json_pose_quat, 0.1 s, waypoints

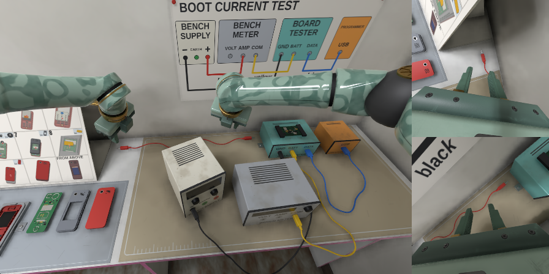R 619 -131 949, 46 -12 -88, -43 -89 -11, 36. L 603 237 942, 27 26 -93, 88 -46 12, 36. Base. Head -5 46. Camera 146 -7 1378, 69 -6 -72, -9 -100 0
{"right": {"position": [0.619, -0.131, 0.949], "rotation": [0.003, 0.942, -0.230, 0.245], "gripper": 0.036}, "left": {"position": [0.603, 0.237, 0.942], "rotation": [0.039, -0.835, -0.516, -0.184], "gripper": 0.036}, "base": [0.000, 0.000, 0.000], "head": [-0.089, 0.801]}

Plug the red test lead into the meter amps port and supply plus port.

{"right": {"position": [0.620, -0.182, 0.932], "rotation": [0.025, 0.879, -0.413, 0.236]}, "left": {"position": [0.610, 0.257, 0.926], "rotation": [0.048, -0.803, -0.558, -0.203], "gripper": 0.039}, "base": [0.000, 0.001, 0.001], "head": [-0.091, 0.802]}
